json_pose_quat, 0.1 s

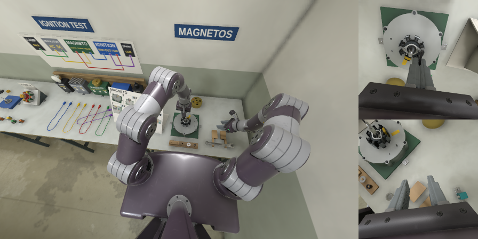R 428 -241 934, 39 48 -79, 77 -64 -1, 40. L 469 28 960, 0 0 -100, 10 100 -1, 3. Base. Camera 9 6 1688, 49 6 -87, 11 -99 0
{"right": {"position": [0.428, -0.241, 0.934], "rotation": [0.141, -0.857, -0.398, -0.294], "gripper": 0.040}, "left": {"position": [0.469, 0.028, 0.960], "rotation": [0.001, -0.048, -0.999, 0.003], "gripper": 0.003}, "base": [0.000, 0.000, 0.000]}

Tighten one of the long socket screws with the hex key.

{"left": {"position": [0.468, 0.027, 0.958], "rotation": [0.002, -0.313, -0.950, 0.002], "gripper": 0.000}}
